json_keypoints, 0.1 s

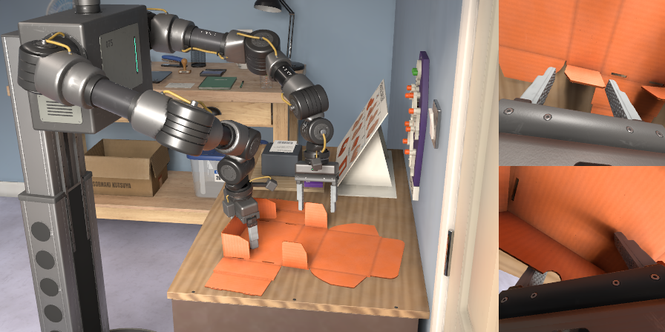R 470 -61 22, 3 19 -98, 67 -73 -12, 95. L 636 66 60, 6 -17 -98, -100 5 -7, 78. Base. Camera 902 -1486 785, -26 90 -36, 96 27 -2
{"right": {"points": [465.6, -83.5, 139.4, 430.8, -19.1, 28.2, 508.4, -103.2, 14.9]}, "left": {"points": [629.6, 86.6, 178.4, 587.6, 68.3, 57.2, 685.0, 63.3, 63.6]}, "base": [0.0, 0.0, 0.000]}

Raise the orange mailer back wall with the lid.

{"right": {"points": [470.1, -86.5, 128.7, 432.2, -19.2, 20.1, 510.1, -103.2, 2.7]}, "left": {"points": [628.1, 85.2, 152.2, 586.3, 66.7, 30.9, 683.8, 61.9, 37.5]}, "base": [0.1, 0.0, 0.000]}
